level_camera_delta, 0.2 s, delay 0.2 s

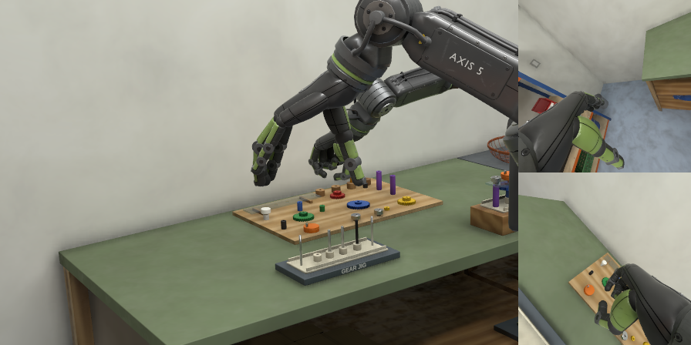R 127 528 1823, -4 100 2, -74 -4 67, 10, tips 17 29 106, 18 65 108, 7 44 74, -10 41 66, -21 39 60. L 49 293 1042, 0 100 0, 94 0 -34, 96, tips 15 12 123, 21 -106 124, 4 -106 125, -13 -107 122, -28 -104 102. Base. Camera 1517, -2 26 96, 100 6 0

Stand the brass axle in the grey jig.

R494500603500510499499t500499500i500500500m500500500r500500500l500500500 L500500500500500500500 B500500500
